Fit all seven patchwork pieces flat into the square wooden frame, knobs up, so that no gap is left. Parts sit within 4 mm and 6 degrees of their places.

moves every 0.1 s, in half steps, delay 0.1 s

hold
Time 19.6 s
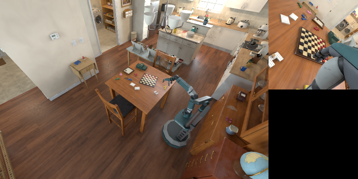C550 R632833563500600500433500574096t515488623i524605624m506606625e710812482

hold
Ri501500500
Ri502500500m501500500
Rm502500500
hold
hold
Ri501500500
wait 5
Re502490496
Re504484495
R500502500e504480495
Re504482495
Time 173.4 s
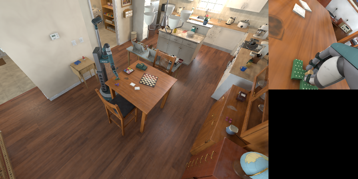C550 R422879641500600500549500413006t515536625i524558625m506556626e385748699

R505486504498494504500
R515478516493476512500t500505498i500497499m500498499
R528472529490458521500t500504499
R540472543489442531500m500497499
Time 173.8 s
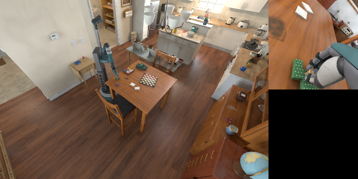C550 R423877642496600498555500417005t515538624i523559625m506556625e385746701

R547478551488432536500
R546486554489426538500m500498500
R545494552491426539500
R543506549497432535500
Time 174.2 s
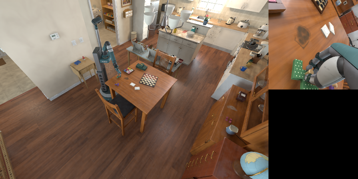C550 R430872651477596483586512450004t515537624i524558625m506556625e388742708

R536514541498442530500
R522518527500464519500
R508518512501484509500
R497516499
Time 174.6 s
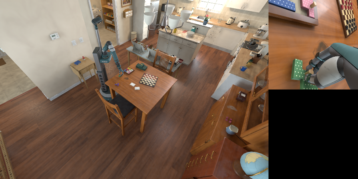C550 R437874658467589469594531487004t515537624i524558625m506556625e393744710

R492514495500502500500
R491514494
R491514494500504500500
R492514495
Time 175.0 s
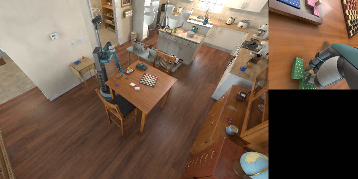C550 R435877657466589469594532488004t515537624i524558625m506556625e394746708

R493510497t501503499
Rt501502500i500499500m500499500
Rt501500500i500501500m500501500
Rt500498499i500504500m500503499
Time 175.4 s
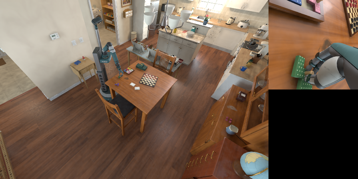C550 R435879657466589469594532487006t515536624i524558625m506556626e394747707

Rt500496499i500506500m500505499
R499500498t500491499i500511500m500511499
Rt500493500i500508500m500509500
Ri500503500m500505500
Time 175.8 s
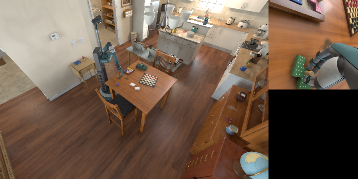C550 R434879657466589469594532487017t515531624i524564625m506562625e394747707

hold
R500498500
hold
R500496500
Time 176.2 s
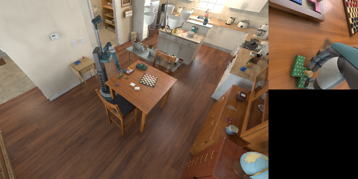C550 R434879657466589469594532487025t515527624i524567625m506567625e394747707

R500494500
R500490500499502498500
R500486500501510494500
R500480496502534480500
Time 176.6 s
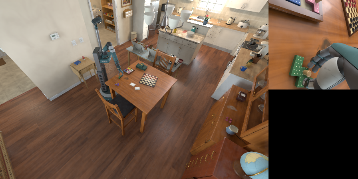C550 R434877657466589469594531486025t515527624i524567625m506567625e394746708

R499478491504560462500
R495486492510576453500
R492494491515580450500
R493498493519572455500
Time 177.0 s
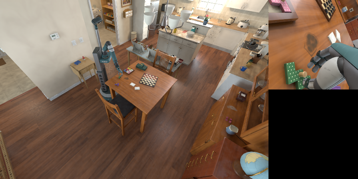C550 R434874656481597486584509447025t515527624i524567625m506567625e390743709

R494500494518558465500
R495500496513534480500
hold
hold
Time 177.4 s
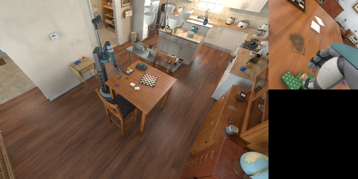C550 R434874655500600500561500421025t515527624i524567625m506567625e389743708

R500500500500500500500
hold
hold
R498510504t500503500i500497500m500497500
R498520508i500499500m500499500
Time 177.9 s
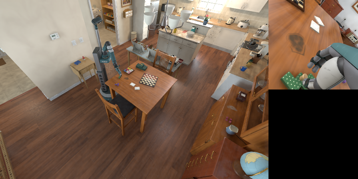C550 R434874655500600500561500421025t515527624i524567625m506567625e389743708

R500524507i500498500m500498500
R499522503t500502500
R500514500t500500501
Rt500502500m500499500
